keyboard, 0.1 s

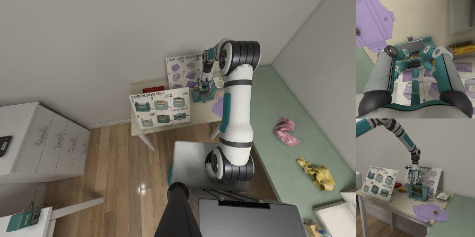R 208 738 647, 6 99 -10, -52 12 84, 40, tips 0 -28 147, 26 -8 146, 17 22 146, -17 22 147, -26 -8 146. Base. Camera 921, 0 90 44, 100 0 0

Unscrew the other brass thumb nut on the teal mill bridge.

> a17 w5 i1 e6 x1
